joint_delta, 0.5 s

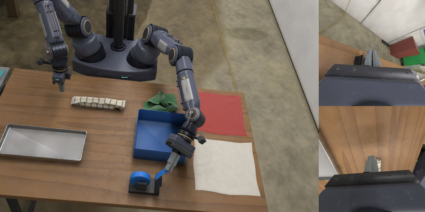R joints 16 20 23 115 -36 53 -60, 404 -216 88, 3 0 -100, -100 0 -3, 0. L joints 12 63 -5 32 -138 -40 -25, 835 288 161, 79 -39 -48, 0 -78 63, 2. Torso joints 415. Base. Camera 1541 139 1248, -68 7 -73, -3 99 12

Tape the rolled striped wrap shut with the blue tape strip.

L474472483475485367528499 B500500500
